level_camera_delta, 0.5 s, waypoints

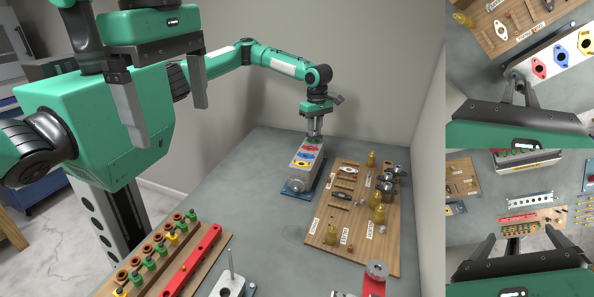R -74 117 298, 0 100 0, -49 0 -87, 110. L 304 446 845, 2 100 -3, -95 1 -33, 21. Base. Camera 592, -5 50 87, 100 9 0

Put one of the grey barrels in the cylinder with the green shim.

R501500500 L499527501499500500491 B500500500
